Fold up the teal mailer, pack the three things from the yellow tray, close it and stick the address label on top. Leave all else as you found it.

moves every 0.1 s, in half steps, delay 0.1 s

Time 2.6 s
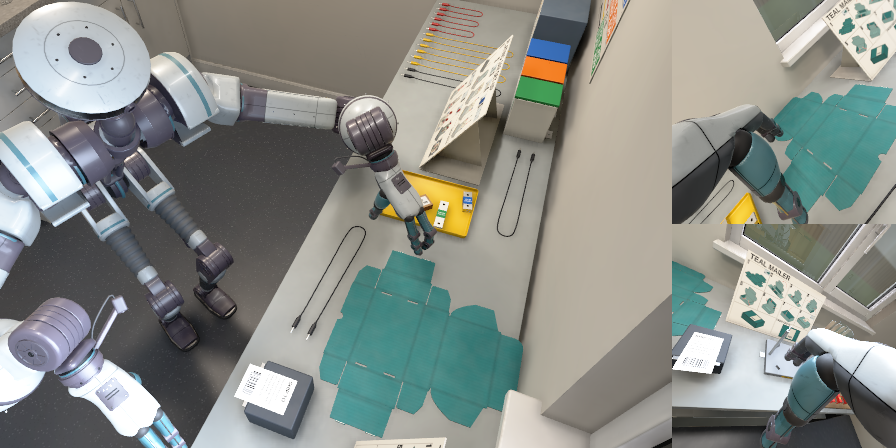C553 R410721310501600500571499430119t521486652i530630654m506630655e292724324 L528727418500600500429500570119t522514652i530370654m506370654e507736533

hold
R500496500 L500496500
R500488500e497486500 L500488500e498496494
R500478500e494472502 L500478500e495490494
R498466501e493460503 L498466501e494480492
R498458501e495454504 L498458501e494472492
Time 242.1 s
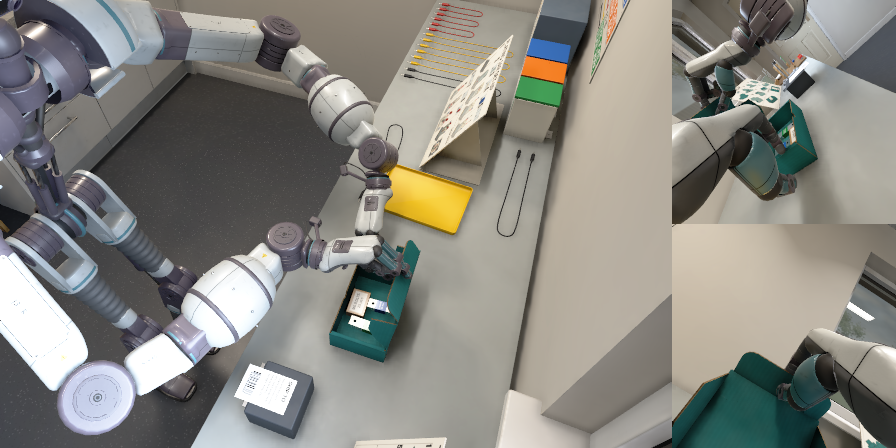C553 R527722382579556474553417482000t522552651i524571655m508556579e390706317 L517758423517594469527526593024t521473653i522411654m509446593e454686550

Rt499500500i501496499
R503522500500498503500t499498500i500498499m500499501
R504508499503500510500t499497501i500495499 Li501505500
R503502498503500510500t500497500i501495498
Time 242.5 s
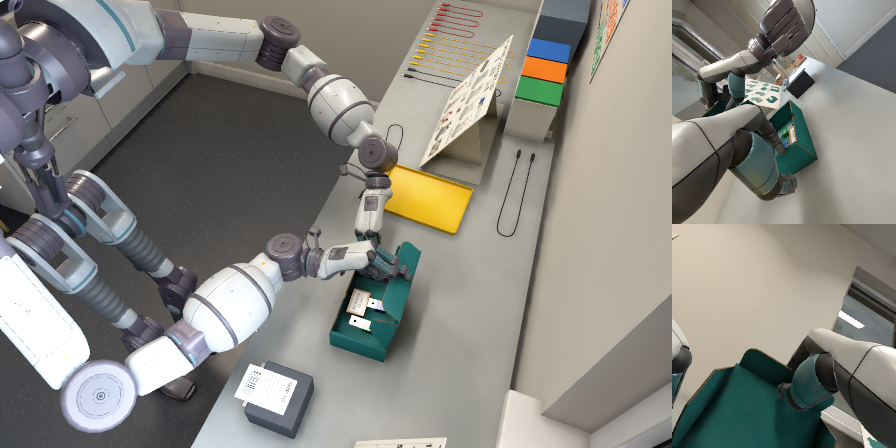C553 R526725383582551473548414484000t522552651i523577656m509556579e389710319 L517758423517594469527526593024t521473653i522411654m509446593e454686550

R503498498503500510500t500497500
R503496498503500510500t500496500i501497498
R503494498504500512500t500492501i500501499m500500503 Li501505500
R502496499504500512500t500487501i499507499m500501506
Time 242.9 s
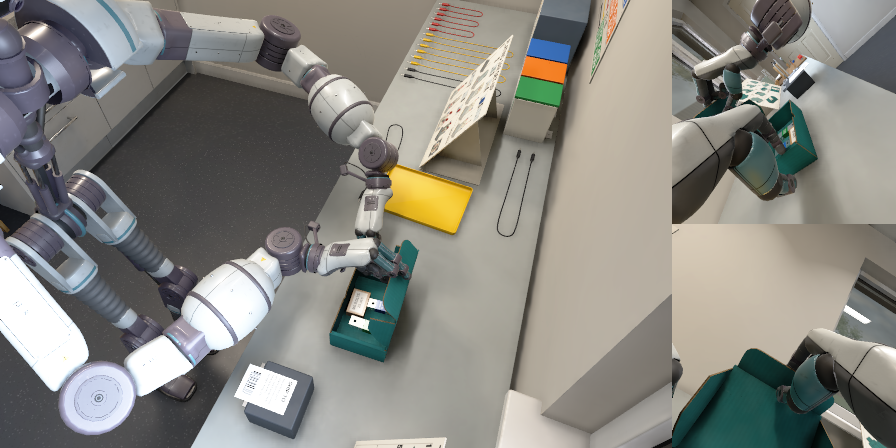C553 R526724383579556474553417483000t521548651i524576655m508556579e389708318 L517758423516594469527526593024t521473653i522411655m509446593e454686550

R502494499503500510500t500485501i498511499m500500508
R502492499502500509500t500489501m500501509 Li501505500
R502490499502500509500t500494501i499504501m500498508
R498486501503500510500i500500501
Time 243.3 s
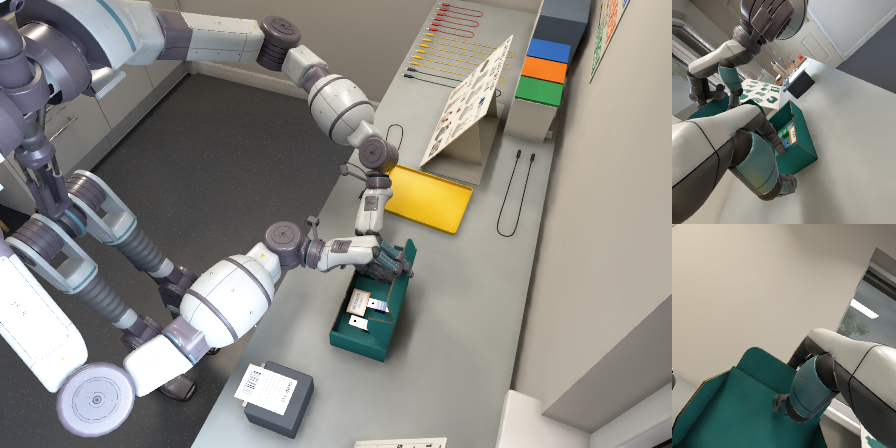C553 R525722383575561475558421481018t521533653i522586654m509556590e390706317 L517758423516594469527526593023t521473653i522412655m509446593e454686550

R483474508506500513500t500499500m500499502e506478488
R469460512507500518500e505472483
R458452515505500519500e506472482
R458456515505500519500e507478487
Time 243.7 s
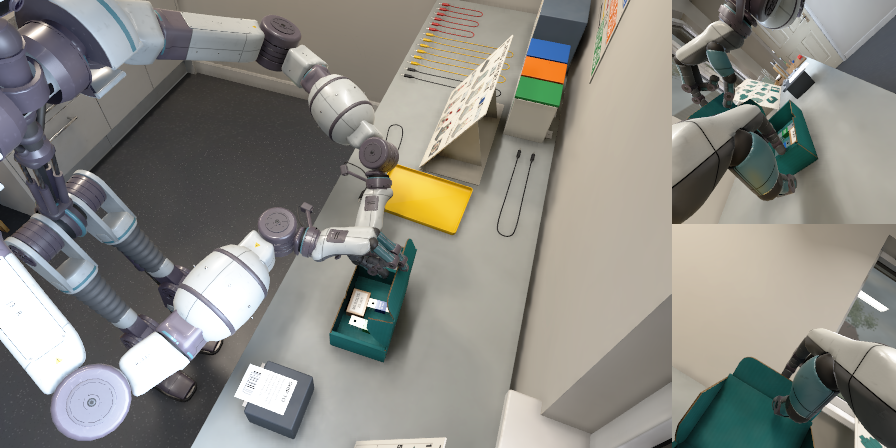C553 R520716385569569478566428479018t521531653i523586655m509554593e391702314 L517758423516594469527526593023t521473653i522412655m509446593e454686550

R473472511504500512500e507486492
hold
hold
hold
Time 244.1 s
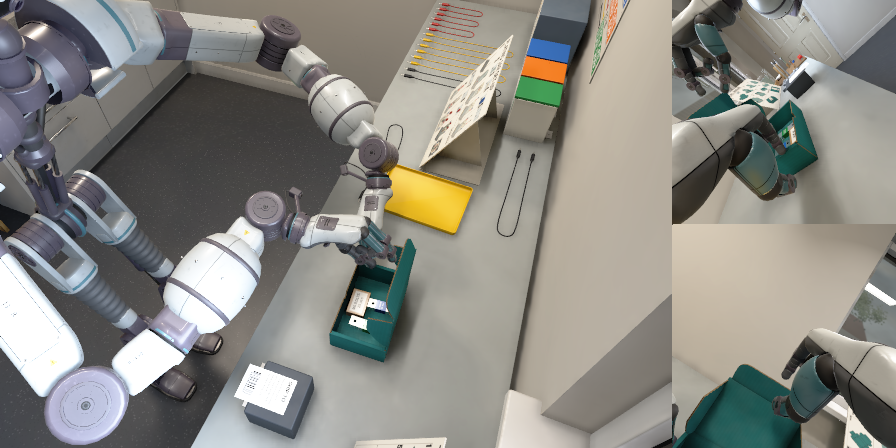C553 R515711387564574479570433477018t521531653i523586655m509554593e391699312 L517758423516594469527526593023t521473653i522412655m509446593e454686550

R503502500
R513496497501500507500
R531488491505500519500 Li501504500
R542490485507500522500
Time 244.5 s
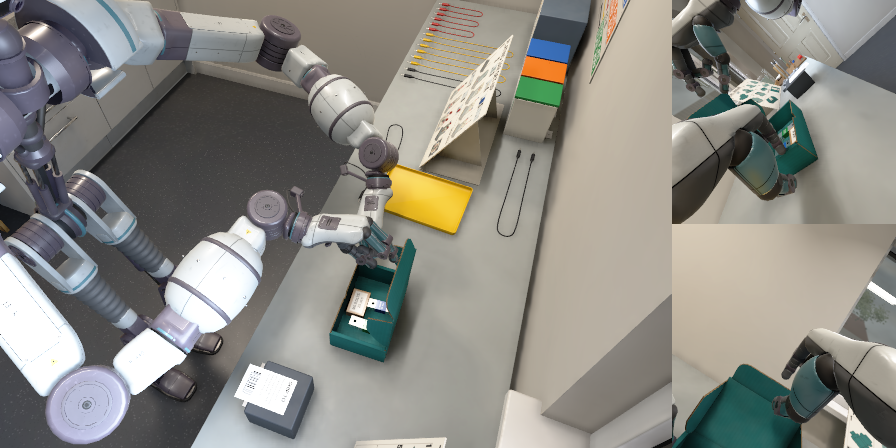C553 R516710386562576479572435477019t521531653i523586655m509554593e392699312 L517758423516594469527526593023t521473653i522412655m509446593e454686550

R540508486508500519500
R531530488503500513500e512490506
R525540490502500506500e505500506 Li501504499
R518538493501500504500
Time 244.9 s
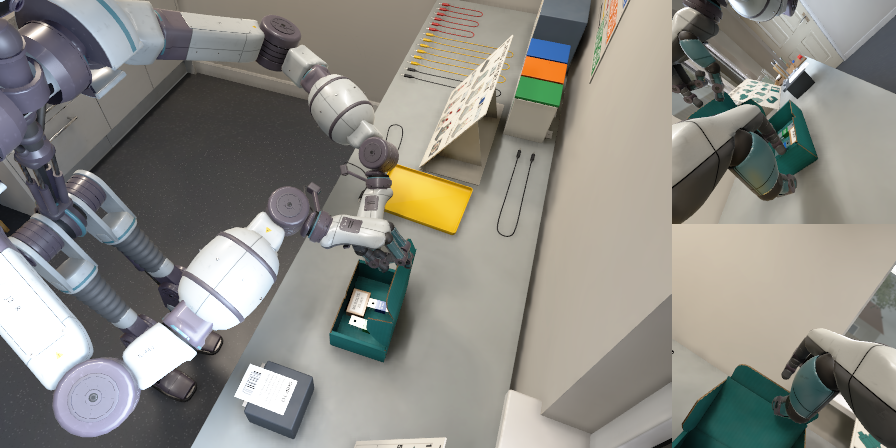C553 R523713384552583482580445475018t521531653i523586655m509554593e397695314 L517758423516594469527526593023t521473653i522412655m509446593e454686550

R510528497
hold
hold
Rt500503500i500496500
Rt500504500i500494500
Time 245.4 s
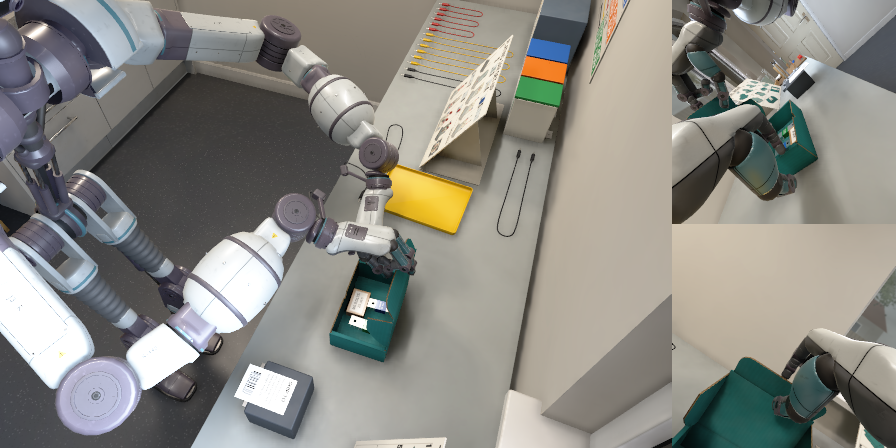C553 R525717383551584483580446474018t521531653i523586655m509554593e397696315 L517758423516594469527526593024t521473653i522412654m509446593e454686550

Rt500504500i500494500
Rt500504500i501494500 Li501504500
Rt500503500i501494500
Rt500503500i501494500
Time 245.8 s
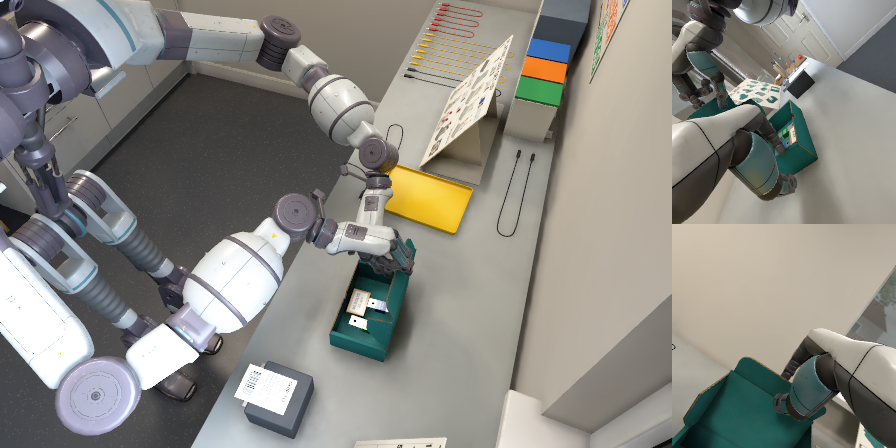C553 R525717383551584483580446474010t521536653i523579655m509554593e397696315 L517758423516594469527526593023t521473653i522412654m509446593e454686550

Rt500504500i501494500
Rt500504500i501494500
Rt500504500i501494500
Rt500504500i501494500 Li501504501
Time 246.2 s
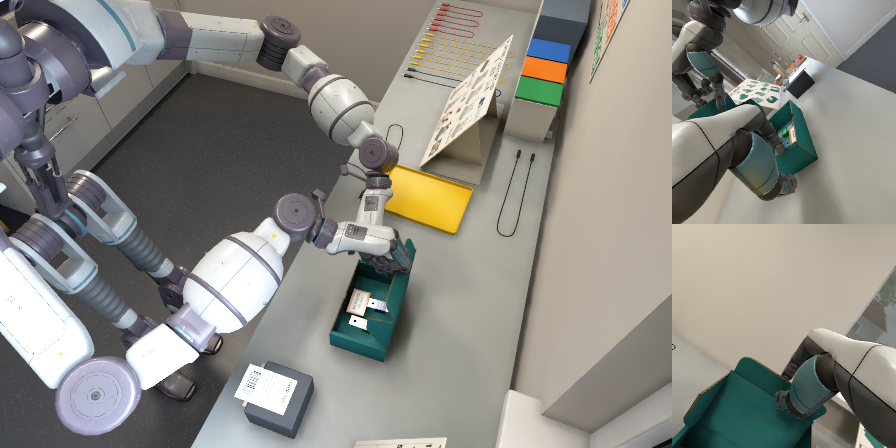C553 R525717383551584483580446474002t522540653i525571655m509554593e397696315 L517758423516594469527526593024t521473653i522412654m509446593e454686550

Rt500504500i500495500
Rt500504500
R500506500498500491500t500504500
R498514501494500477500t500503499i501494498
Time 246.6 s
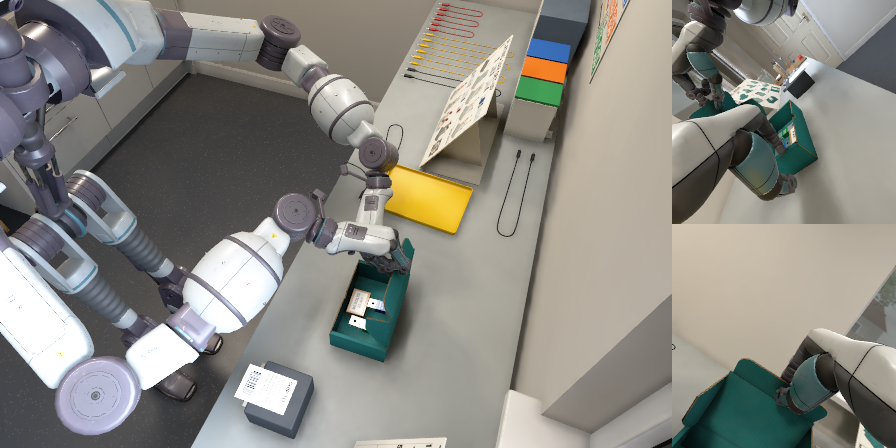C553 R525717383551584483580446474000t522544653i525566655m509554593e397696315 L517758423516594469527526593024t521473653i522412655m509446593e454686550

R497522502488500466500t501511496i502487495m500500497 Li501504499
R498528501487500462500t502519493i504480492m500499496e469544507
R504534499487500462500t502523492i503480492m500499496e473542511
R506544498487498462500i503482493m500500496e474544516
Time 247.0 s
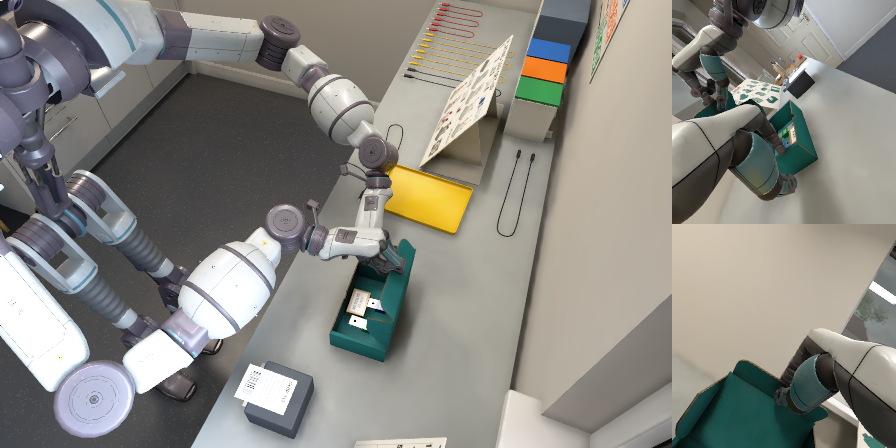C553 R524718383566571478568430478000t522544653i526561654m509554590e392702316 L517758423516594469527526593023t521473653i522412655m509446593e454686550

R507552499488498466500m500500496e478544520
R508560501490498475500i500480491m500500496e486538524
R511552501495500484500e493526521
R508536501497500493500t501521492m500500496e497514512
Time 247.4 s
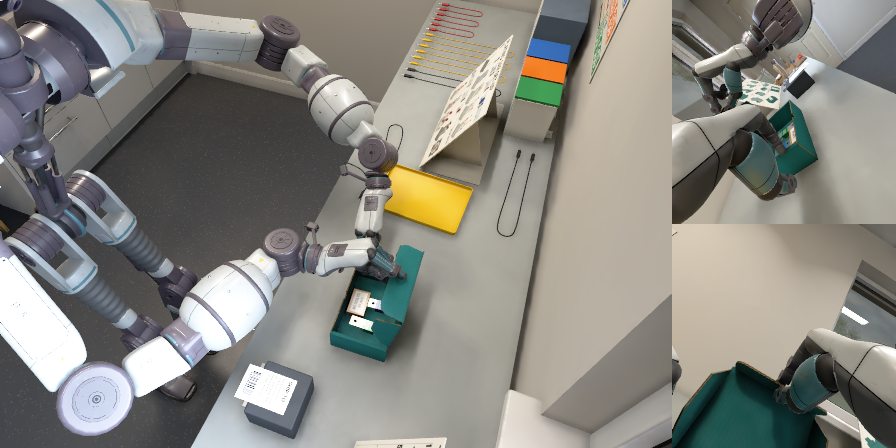C553 R525724382581552474549415484000t523545653i529563655m509554585e388710319 L517758423517594470527525593023t521473653i522412655m509446593e454686550

R506520501498500501500t501510497i500488496m500500499
R504510502500498510500t501499500i501498499m500500502
R503504500502498512500t501498500
R501498502503500513500i501497499
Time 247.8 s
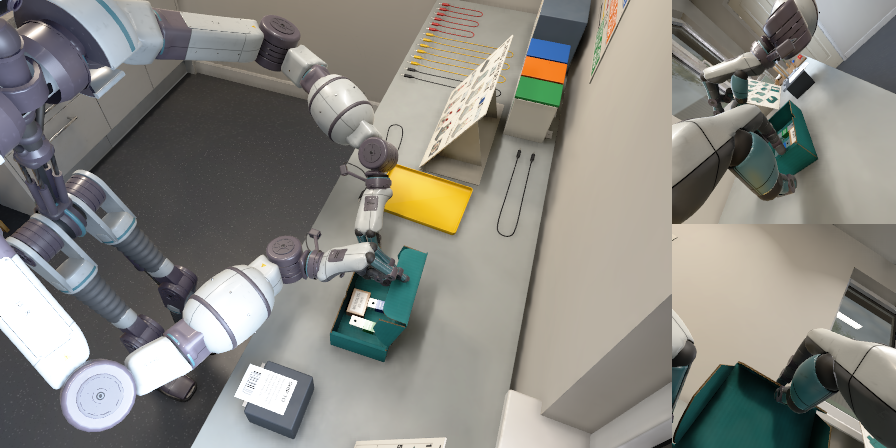C553 R526726383583549473546413485000t523545653i527567656m509554584e388711320 L517758423516594469527526593023t521473653i522412655m509446593e454686550

R501496502503500513500t500500499i500499500
R502494503503500513500i500501500
R501494502503500510500t500497499i500507501
R501492502503500510500t499492500i499512499m500500504
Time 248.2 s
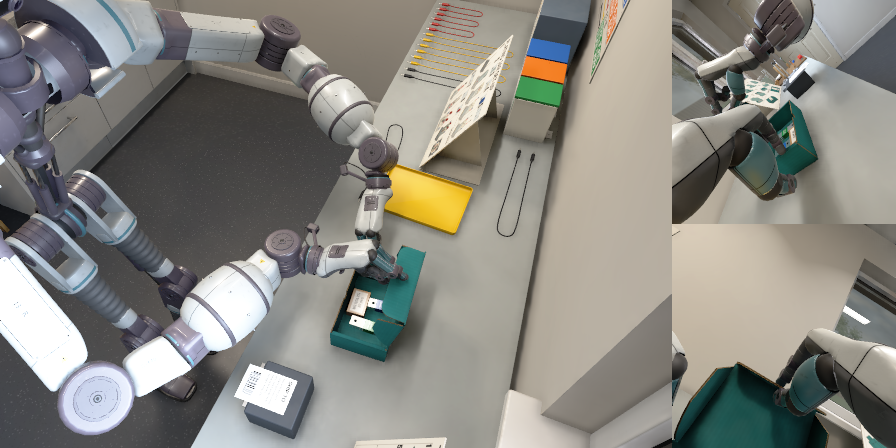C553 R525725383579555474553417483000t523542653i528566656m509554585e388710318 L517758423516594469527526593023t521473653i522412655m509446593e454686550

R501492502503500510500t498489500i497518499m500500505 Li501503500
R503490500503500510500t499490500i495520495m500500505
R502490499502500509500t499491500i495512499
R500488500502500509500t500496501i498503501m500501503
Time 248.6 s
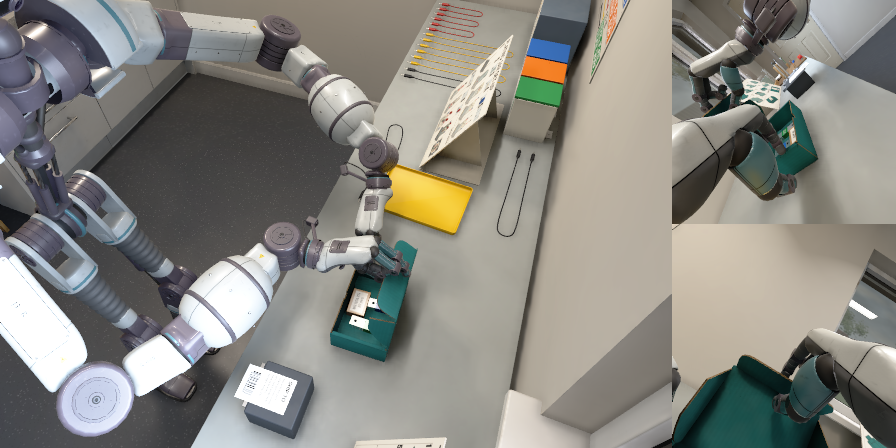C553 R525723383576561475558421481016t522531653i525582654m509554590e389708318 L517758423516594469527526593023t521473653i522412655m509446593e454686550

R491482505504500512500i499498502e508482488
R476468509505500516500t500502500e508476484
R466458512505500519500t500503500e506474482
R461452516505500519500t500503500e506474485
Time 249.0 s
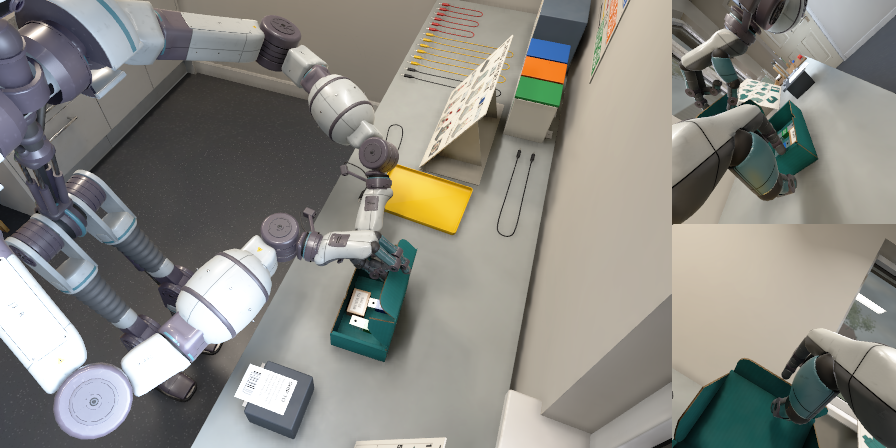C553 R522719384571567477564426479022t521527654i523586655m509555593e390705315 L517758423516594469527526593023t521473653i522412655m509446593e454686550

R469464512505500516500e507480489 Li500502500
R485482507
hold
L500518500
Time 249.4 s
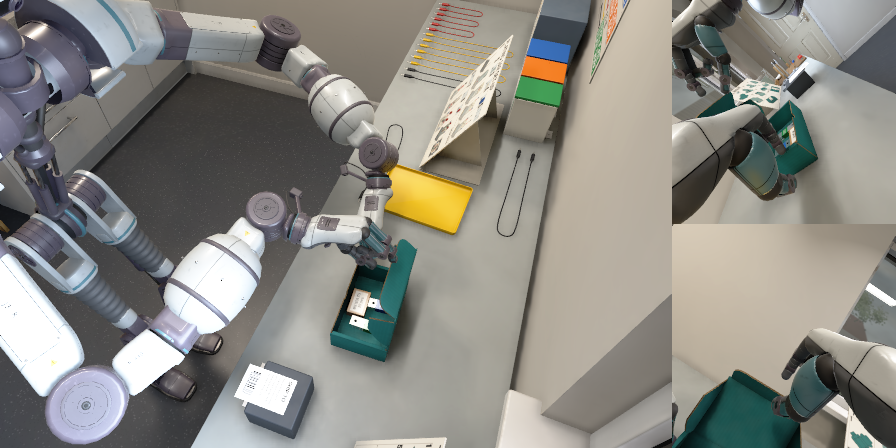C553 R515711387564574479571433478019t522530654i522586655m509555593e391701313 L517758423516594469527526593024t521473653i522412655m509446593e454686550

hold
hold
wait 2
R504504499
hold
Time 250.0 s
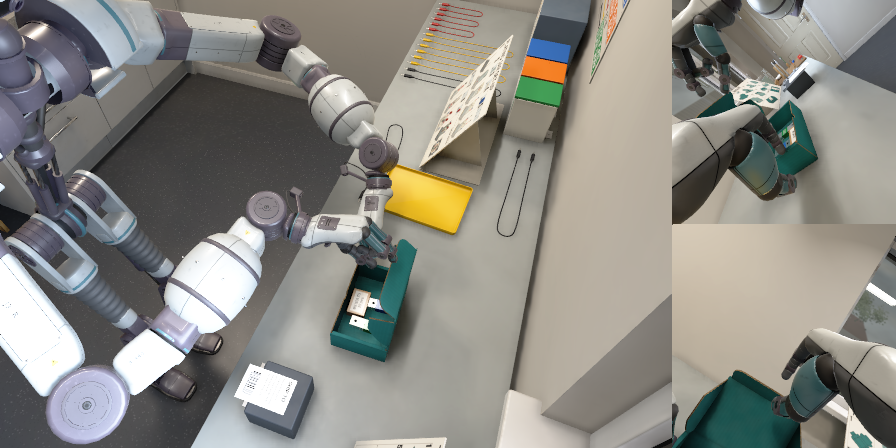C553 R515711387564574479571433477019t522530654i522586655m509555593e391701313 L517758423516594469527526593024t521473653i522411655m509446593e454686550

hold
hold
R513496497495492509500 L502492503503500500500i501503500
R526488494490484516500 L507468505498502501500e503482507
R534478491488478520500 L521460504487502506500
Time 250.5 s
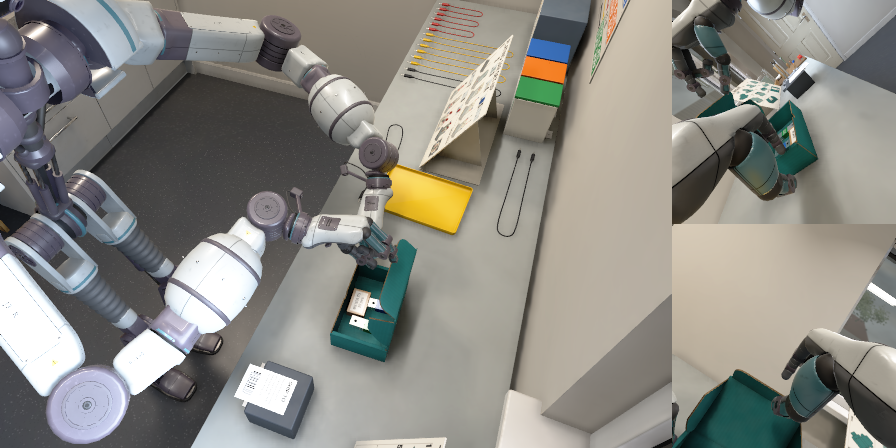C553 R516712387562575480573434479019t522530654i522586655m509555593e391700313 L517758423516594470527526593023t521473653i522412655m509446593e454686551

R531480493488478520500 L535472503473502511500i499499500
R528484493488478520500 L540490502464500516500i499498500
R531486493489478522500e522436480 L544492498461500516500
R535498490493482523500e523438487 L544492498461500516500
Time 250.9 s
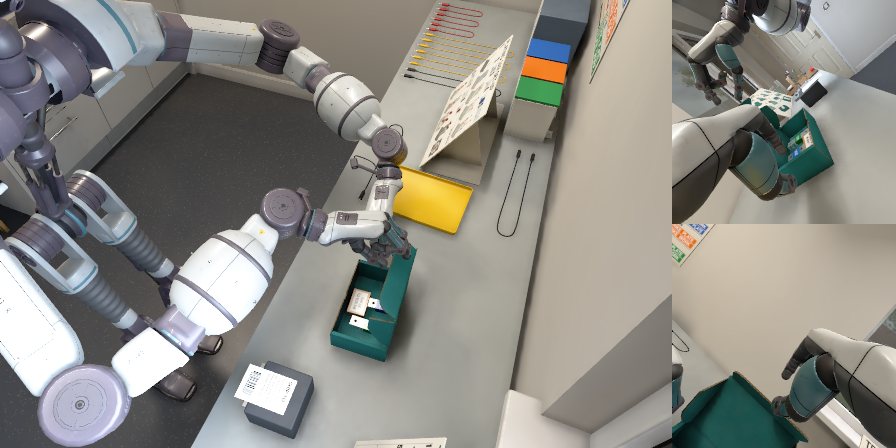C553 R522708385555581481582443497019t522530654i522586655m509555593e396689309 L522751423510589455526541587023t521473653i522413655m509446593e453689549

R540514486500486526500e526450497 L542492495461502516500
R545534482507492528500e527468509 L543492493460500517500e492568435
R542546482510496528500e527480514 L538494493463500514500e488576428
R511542494509500524500e513492510 L519500492475500510500e485560446
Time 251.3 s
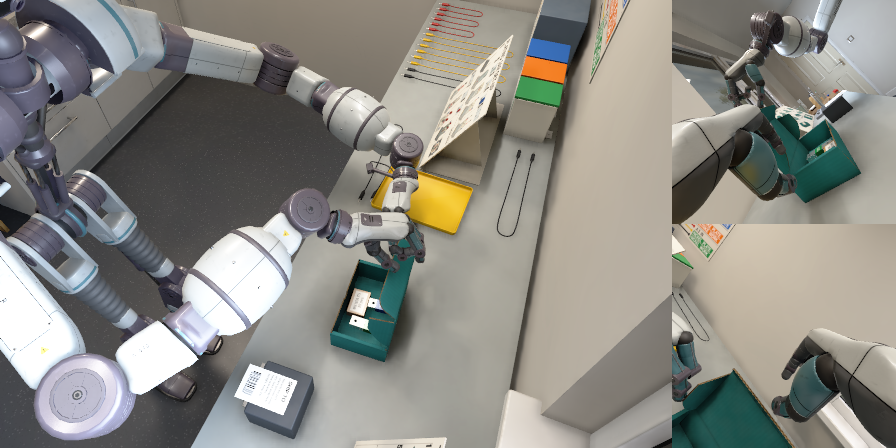C553 R530710383542589484591458506019t522530654i522586655m509555593e401678308 L530748421500574433521566573023t521473653i522412655m509446593e451701540

R472532510507500518500e499500498 L497506490e484536474
R448522518506500513500e488506492 L484506490
R444522519506500513500e487508490 L481506492
R451526519506500513500e489508493 L481512495
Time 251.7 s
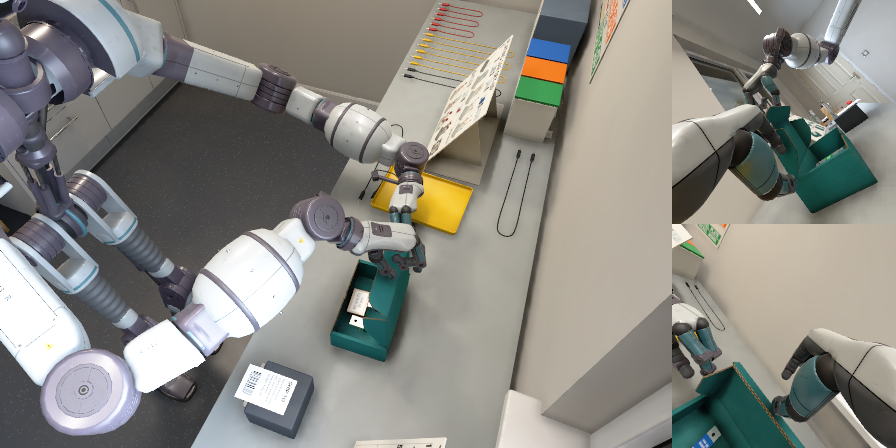C553 R527717384530595489596471505019t522531654i522586655m509555593e402678309 L532747419497566425518574565023t521473653i522412655m509446593e449710533

R460532517506500513500 L483518498
R463532514506500513500t500499500 L483518501i500499500
R463532514504500512500 L483518504
R464532513503500510500 L483518504
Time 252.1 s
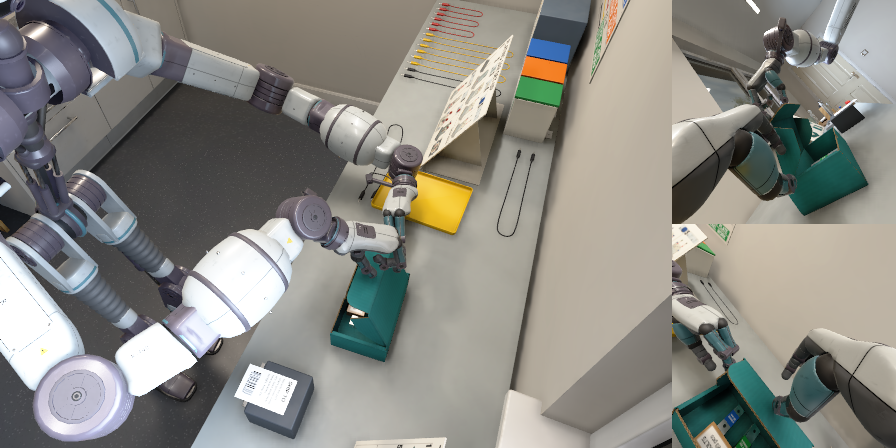C553 R517722388521597492598479504018t521531653i522586655m509555593e400680307 L528750419497566425518574565023t521473653i522412655m509446593e447711534

R466534512502500509500t501498500 L485516504
R469534512502500509500 L487518503
R469536512502500506500e490512497 L488520504
R470538511501500502500t501498500 L490520503
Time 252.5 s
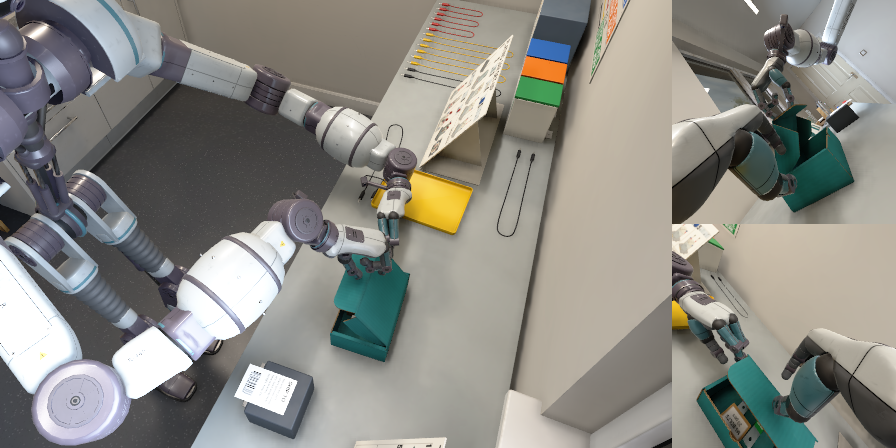C553 R510728390515599494599485504018t521532653i522586655m509555593e398683307 L525753419497566425518574565023t521473653i522412654m509446593e444713536

R469540512499500496500t501498500 L491520505
R469544512497500493500 L491520505
R470542511497500493500 L494518505503500500500
R481528508498500494500 L509506511516504500500
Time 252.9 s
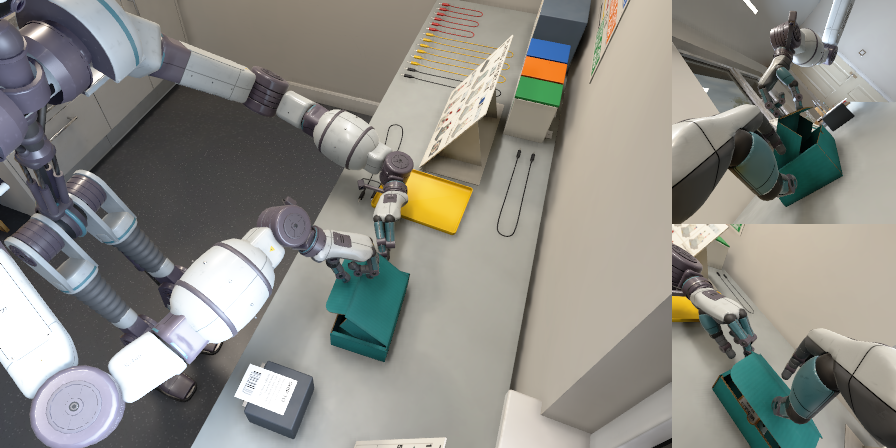C553 R504736393517598494599484504019t522530653i522586655m509555593e394687307 L523757420497566425518574565023t521473653i522412655m509446593e442715536

L525490516530508499500
L536476520537510498500e556428506
L532480515538510500500e557428498
Rt500500501 L537484501540510502500
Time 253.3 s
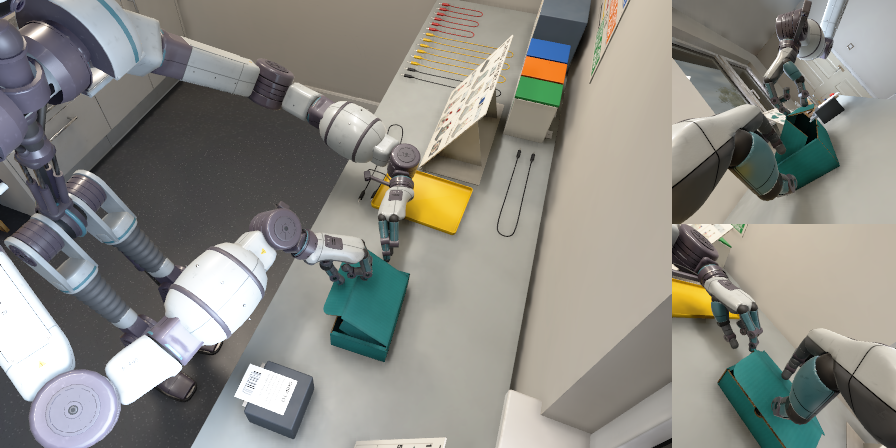C553 R502739394519598493598481504020t522529653i522586655m509555593e392690307 L527757423495577437521563575024t521473653i522412655m509446593e449707537

L540488483540510502500
Rt500501500 L545492464540508502500
L548496454542506502500
L550498447542506502500
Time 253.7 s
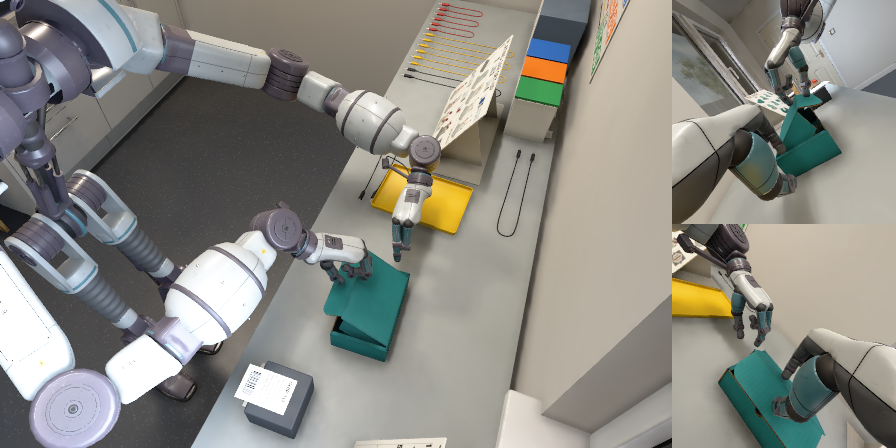C553 R501739394519598493598481504020t522530654i522586655m509555593e392690307 L534755423491591460526541588024t521473653i522412655m509446593e461696528

L550500450541506503500
Rt499501500 L548500448540506502500
L544502447540506502500
Rt499502500 L527506435533506499500e531454365
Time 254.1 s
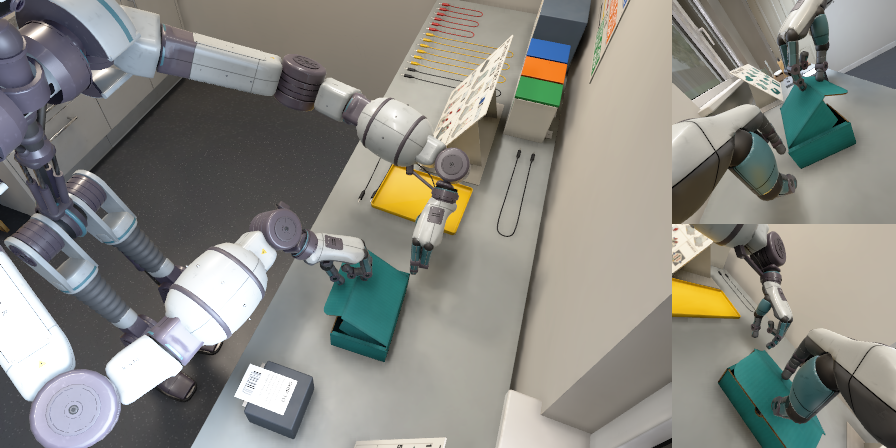C553 R501739394519598493598481504020t522530653i522586655m509555593e392690307 L544755414487598487529516594024t521473653i522412655m509446593e472687505

L504514422523504500500e514470384
L482522410513502500500e503492413
L464528403e493510434
L453532407502502499500
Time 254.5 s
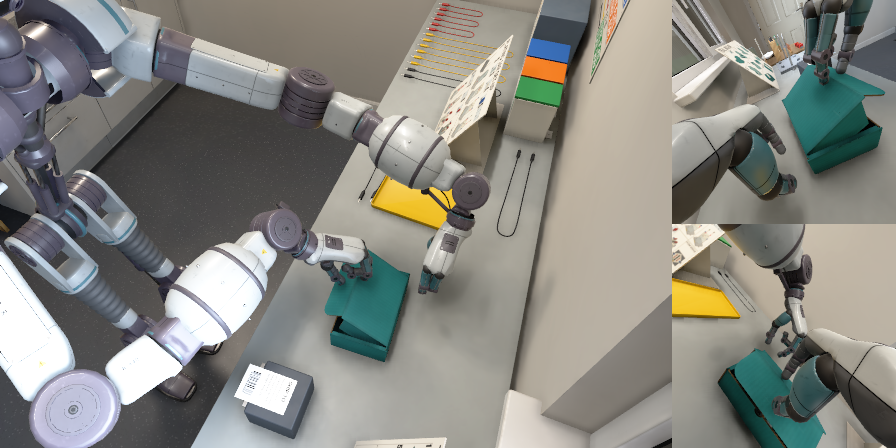C553 R501739394519598493598481504018t521531653i522586655m509555593e392690307 L547757400486599504531501595024t521473653i522412655m509446593e476680481

L452528418
L446532446499504498500
L445532472499506498500
Rt499500500 L467520493
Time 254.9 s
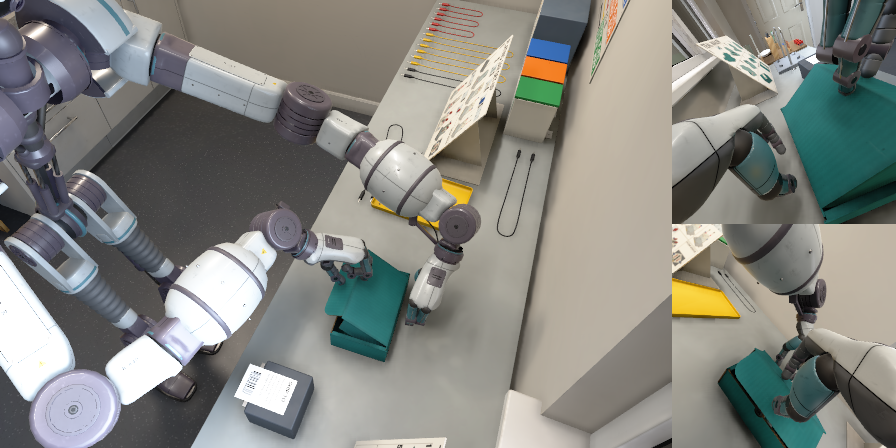C553 R501739394519598493598481504018t521532653i522586655m509555593e392690307 L537763384486599505533500594024t521473653i522412655m509446593e474685473

L484508500
Rt500499500
hold
hold
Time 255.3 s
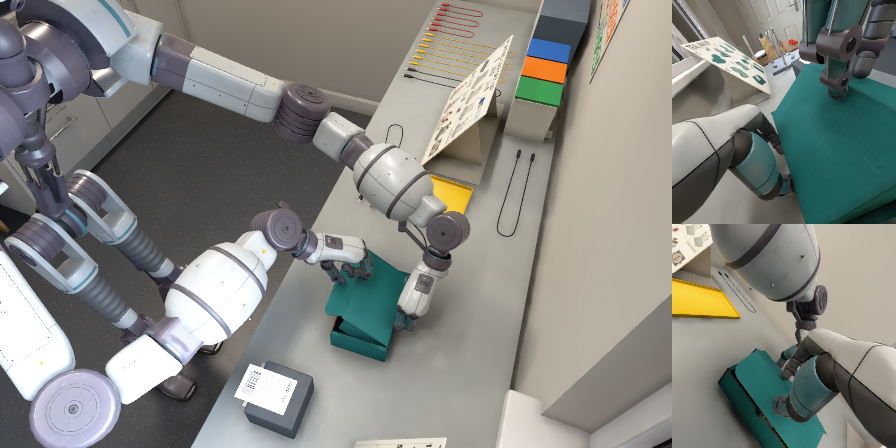C553 R502739394519598493598481504018t520531653i522586655m509555593e392690307 L533765383487599505535499594024t521473653i522412655m509446593e473687477

R500512500497500493500
R500522503496500485500
R501528504494500479500e483528504
R504524502493500478500t501501500
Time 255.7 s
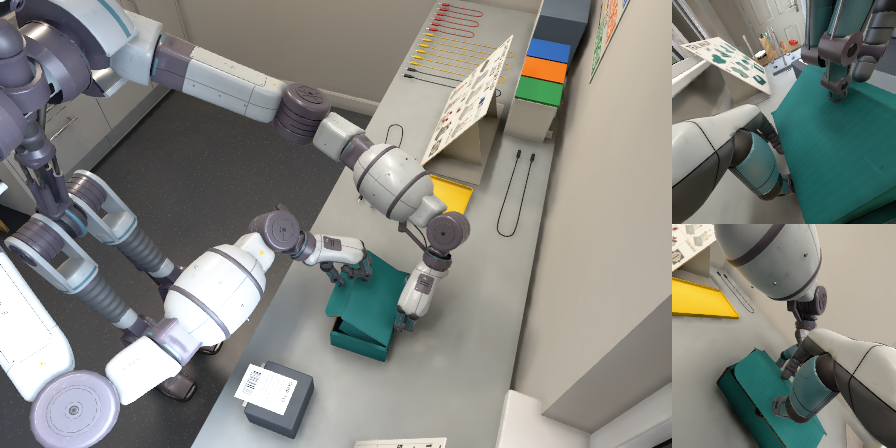C553 R502741394523597491597477504020t521530653i522586655m509555593e391692307 L533766383487599505535500594024t521473653i522412655m509446593e473687477

R508520501491500476500t501502499
R513520497491500476500t502503499
R517518496491500476500t502504499
R516518495493500478500t502506499
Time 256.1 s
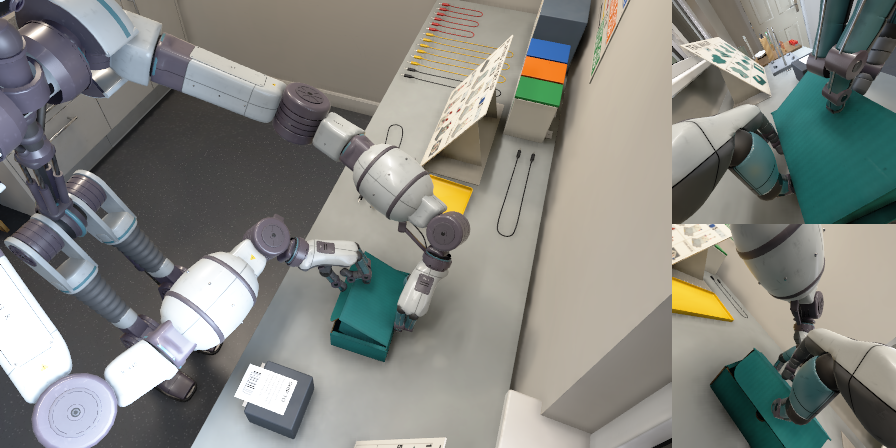C553 R503745393537592486593463505023t521527653i522586655m509555593e388698308 L532765383487599505535500594024t521473653i522412655m509446593e473687477

R510520497 Lt501500500
R503522498499498496500t501507500
R500522500501498502500t501507500 Lt502499500i500501500
R500520500t500507500e500500500
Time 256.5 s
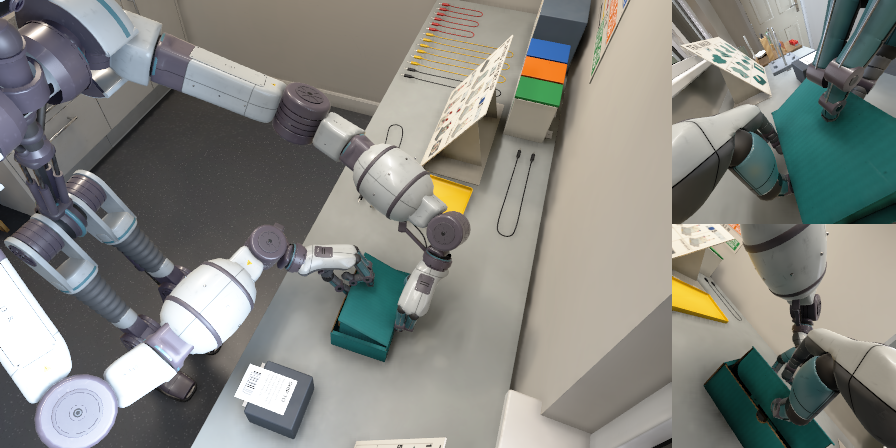C553 R505748393545588483589456507021t522528653i522586655m509555593e385702310 L533765383487599505534500594024t520473653i522411655m509446593e473687477

R500516500t500507499
R502508499500500500500
Rt500507499 Lt502499500
Ri500499499 Lt503499500
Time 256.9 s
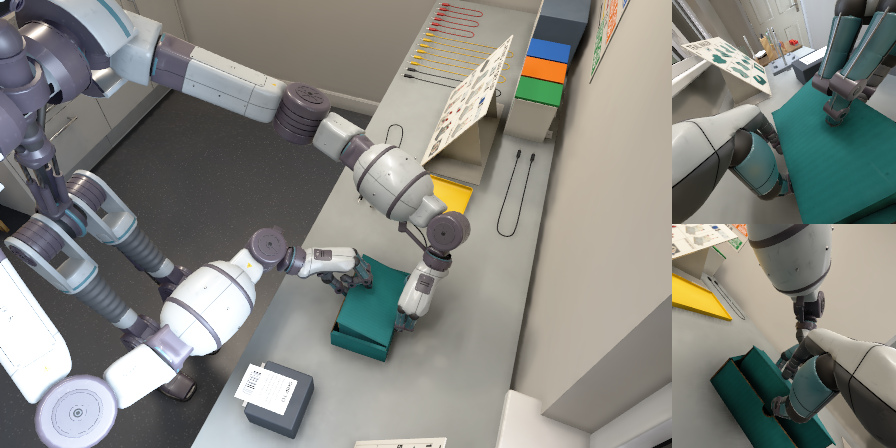C553 R504751393544588484590457507020t522530653i522586655m509555593e385702310 L533765383487599505535500594023t520472653i522412655m509446593e473687477

hold
R506504498502502506500
R505510496506502521500t500507499i500498500
R503510495511502530500t500505499i500499500
R498510494512502534500t499507499i500496500m500499498
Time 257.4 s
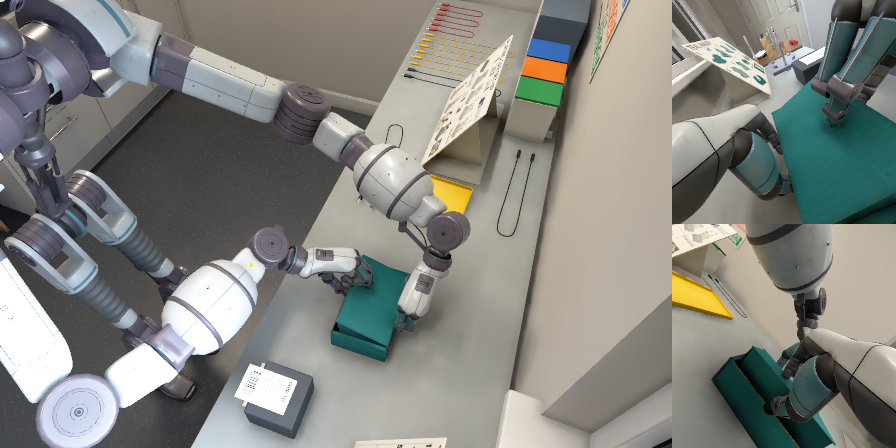C553 R504751393539591485592461505020t522530654i522587654m509555593e386701310 L533765383487599505535500594023t521472653i522412655m509446593e473687477

R495512494513500536500t499508498i501494499m500499496e526464494 L500502500
R495512494513500538500 Lt503500500
R496512495513500536500t499507499i501492499m500500496
R497514500512500534500i501494499m500500496
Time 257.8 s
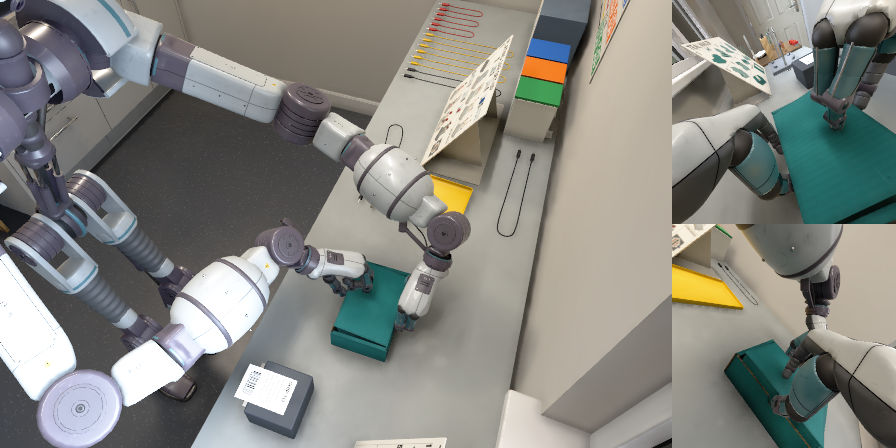C553 R502753393517598494599483502017t523533653i522587655m509554590e391695309 L533766383487599505535500594023t521472653i522412655m509446593e473687477

R497514502510500525500t499500500i500498500m500500496
R498510501t499493501i499504501m500500503
R499508498501500504500m500500503
Ri499506501m500500503
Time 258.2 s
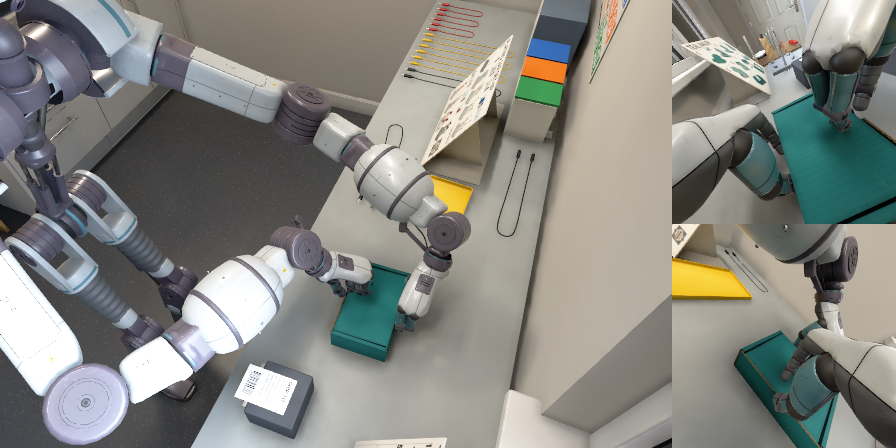C553 R501755393501600500600499502012t521535653i523582654m509554586e394692310 L533766383487599505535500594023t522472653i522412655m509446593e473687477

R499510498m500500503
Ri499506501 Li500499500
Rm500500503
Ri499506501m500501502
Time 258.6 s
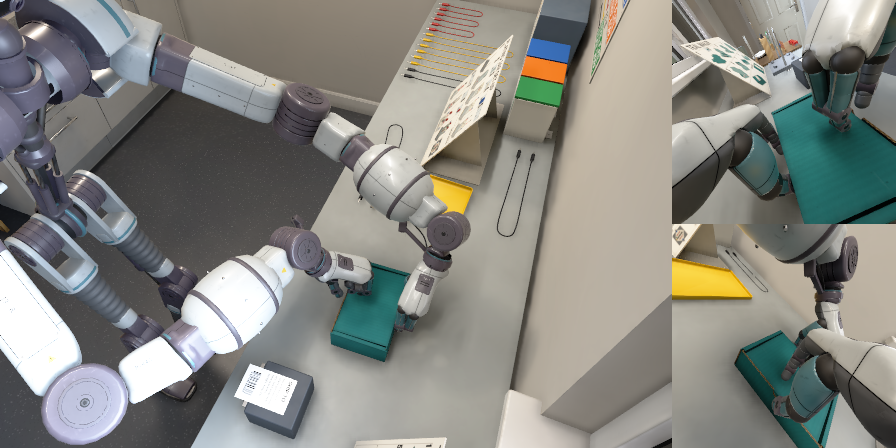C553 R501755393501600500600499502017t521531653i523583654m509554592e394692310 L533766383487599505535500594023t522472653i522412655m509446593e473687477

R498504497i499507501 L504494502
R484474490e493482482 L518464513
R467440478498502501500e481466464 L537432530498496497500t501498500i500501500
R453426458500508497500i500500501e463464450 L540410553493490491500t499495500i500505500e517462589
R443442441499514496500i500497500e445474444 L525420572488484489500t498492500i501508500e508474629
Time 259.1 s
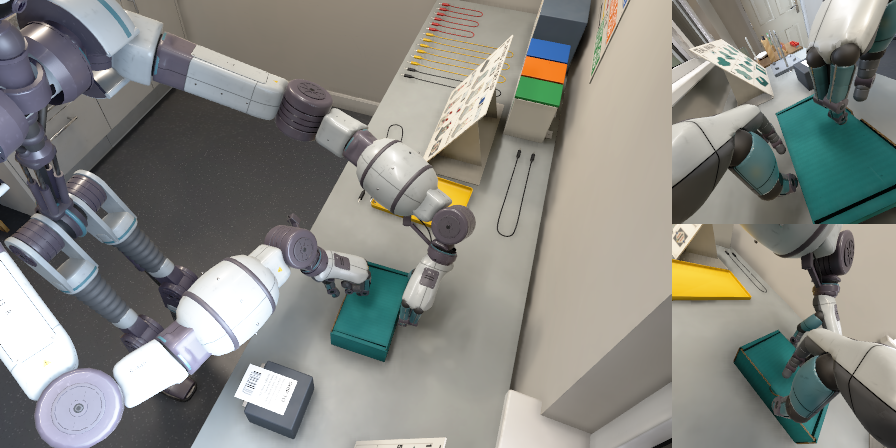C553 R498750391500600500600500501021t521530653i522590655m509555593e392690306 L537759385488599505534500594023t523472653i522411655m509446593e475684480

R440464425498518494500i500496499e431486443 L522434588487482487500t499496500i501505500
R443468415499520493500e421488443 L528444590486482488500t500496500i501505500
R442476408499522493500e415486445 L546458589488486494500t500499500i500501500
R439482408499522493500e412486447 L553478583492490499500t501493498i501507498m500500498
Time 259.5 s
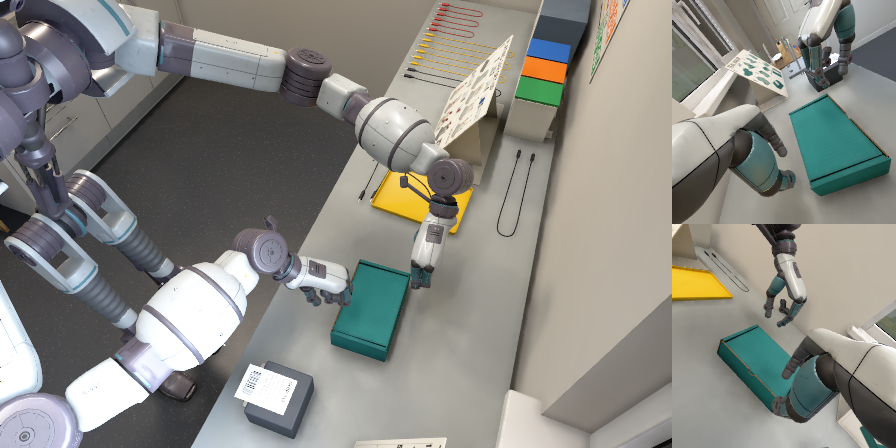C553 R487740378505600499599495490019t521530653i522586655m509555593e379686295 L542744401497600496523505597013t522465653i523418655m509446593e475680506

R436488410498522491500e409488453 L541488552t500499500i500501500m499500500
R433494413498522491500e405488455 L517498522498498501500t499500500
R428498417499522493500e402488461 Lt500494499i501506499m500500498
R425502416499522493500e400486465 Lt499500500i499500500m501500500
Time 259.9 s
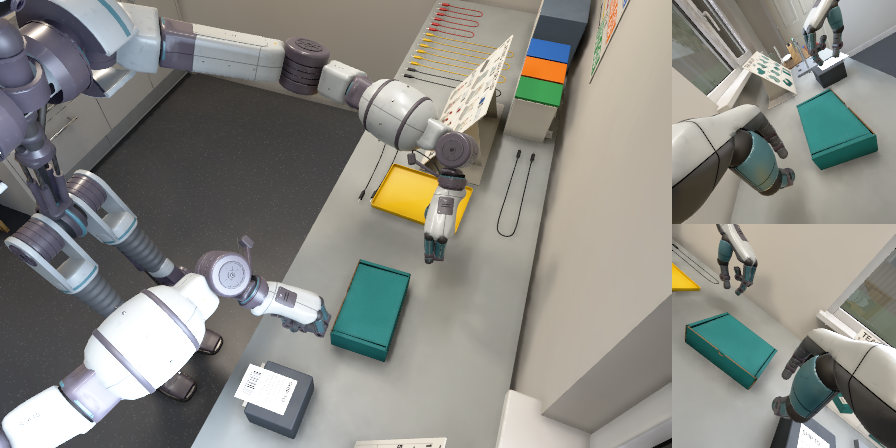C553 R474737359511599498596489475019t521530653i522586655m509555593e361683285 L550741412498600491519509598009t522463653i524421655m508446593e474678512

R427502418498522491500e400482467 Lt500498500i500502500
R427504418498522491500e401478472 Lt501493498i501506498m500500498
R428504419499522493500e402476476 Lt500499500i500501500m499500500
R429502418499522493500e403470481 Lt499504501i499496501
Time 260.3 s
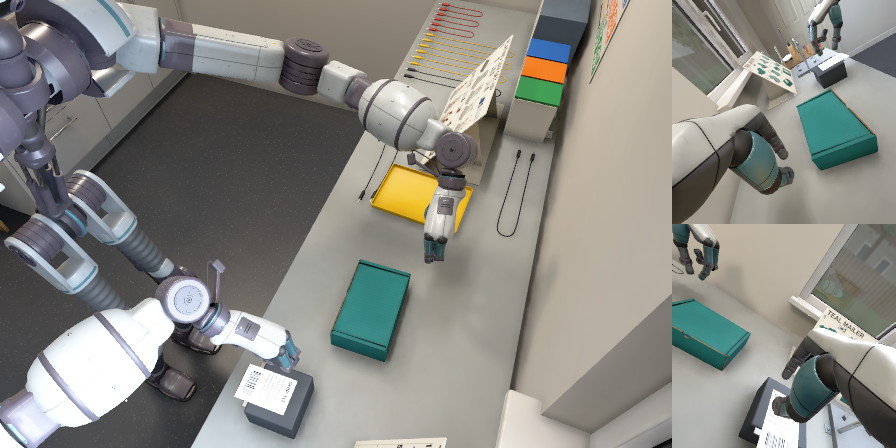C553 R459738342517598495590483461019t521530653i522586655m509555593e340680278 L549741412497600491519509598002t522458652i524426654m509446592e474679512

R427506418499522493500e402466483 Lt499506502m500500502
R430504423498520491500e409464488
R454504449499514496500
hold
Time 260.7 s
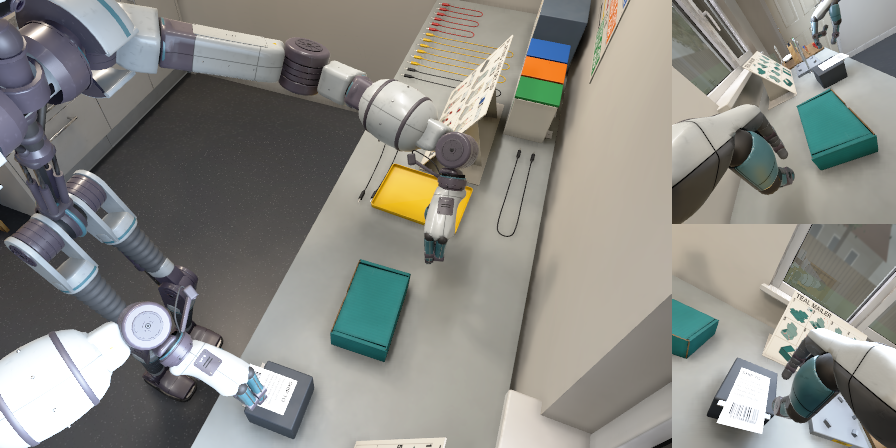C553 R445738326522597492582477448019t521530653i522586655m509555593e320673274 L549741412498600491519509598008t521462653i523422655m508446593e474679512

R502502499
hold
hold
hold
